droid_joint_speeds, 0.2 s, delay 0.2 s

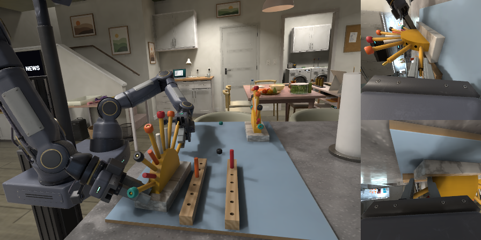R joints 34 15 -2 132 110 34 -164, 448 -303 55, 80 26 -54, -31 95 1, 30. L joints 35 58 54 106 22 24 -19, 477 -35 90, 12 -95 -30, 2 30 -95, 11. Torso joints 529. Base. Camera 668 -750 361, -25 94 -25, 97 24 -7

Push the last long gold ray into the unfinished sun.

[0.00, 0.00, 0.00, 0.00, -0.01, 0.00, 0.01, 0.72, -0.05, 0.03, -0.01, -0.01, 0.00, -0.05, 0.00, 1.00, 0.000, 0.000, 0.000, 0.00]
